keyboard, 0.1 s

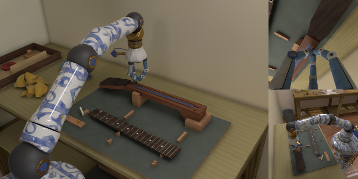R -20 661 1149, 0 100 0, 56 0 83, 5, tips 0 -11 146, 8 4 146, -10 5 146. Base. Camera 777, -2 53 85, 100 5 0

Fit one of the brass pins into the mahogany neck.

> r1 w1 z2
